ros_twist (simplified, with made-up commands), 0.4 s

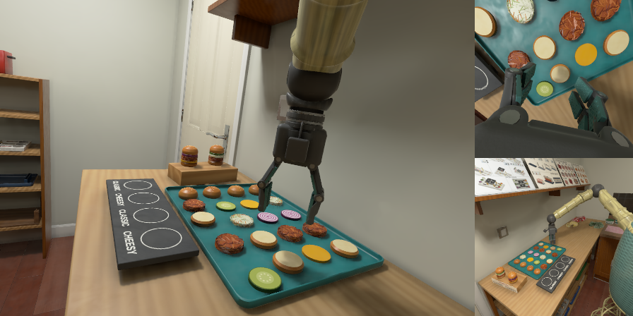R 746 -228 116, 0 1 -100, 63 -77 -1, 73. Base. Camera 415 -539 285, 54 81 -21, 84 -53 14

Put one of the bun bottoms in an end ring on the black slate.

twist: {linear: {x: 0.025, y: -0.037, z: -0.097}, angular: {x: 0.00, y: 0.02, z: 0.20}}
gripper: {position: 0.073}
cmd_vel: {linear: {x: 0.000, y: 0.000}, angular: {z: 0.000}}
